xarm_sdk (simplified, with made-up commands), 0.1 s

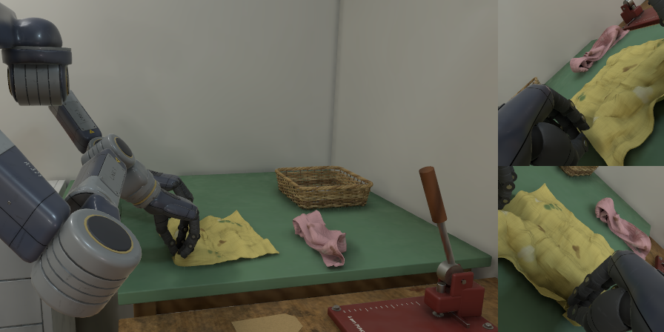R 370 100 29, 6 10 -99, 89 45 10, 0, tips 16 38 125, 22 50 125, 5 48 126, -13 47 122, -27 49 109. L 349 291 24, 41 -5 -91, -91 10 -41, 0, tips 16 -47 119, 20 -57 123, 4 -56 122, -13 -59 122, -28 -61 109. Base. Camera 471 -773 385, 4 98 -21, 100 -4 2
right.set_servo_cartesian([370.3, 100.3, 28.8, 174.2, -3.8, 117.5])
right.set_gripper_position(0)
right.move_thumb(16.0, 37.8, 124.7)
right.move_index(21.9, 49.8, 125.5)
right.move_middle(5.4, 48.5, 125.9)
right.move_ring(-12.6, 46.8, 121.7)
right.move_little(-27.3, 48.9, 109.2)
left.set_servo_cartesian([349.4, 290.6, 24.4, -155.7, -0.2, -96.2])
left.set_gripper_position(0)
left.move_thumb(15.7, -47.0, 119.3)
left.move_index(20.1, -57.4, 123.4)
left.move_middle(4.0, -55.5, 121.5)
left.move_ring(-12.5, -59.2, 121.6)
left.move_little(-27.6, -61.1, 109.4)
base.move(0.0, 0.0, 0.0)

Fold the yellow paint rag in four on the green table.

right.set_servo_cartesian([370.4, 100.1, 28.7, 174.2, -3.8, 117.5])
right.set_gripper_position(4)
right.move_thumb(20.5, 77.5, 102.4)
right.move_index(18.3, 27.8, 114.1)
right.move_middle(4.8, 35.8, 118.4)
right.move_ring(-12.6, 47.5, 121.7)
right.move_little(-27.9, 49.4, 109.5)
left.set_servo_cartesian([349.3, 290.6, 24.4, -155.7, -0.2, -96.2])
left.move_thumb(19.7, -68.5, 107.3)
left.move_index(20.1, -40.4, 117.3)
left.move_middle(4.0, -51.8, 121.1)
left.move_ring(-12.5, -55.7, 121.6)
left.move_little(-27.6, -57.6, 109.4)
base.move(0.0, -0.1, 0.0)
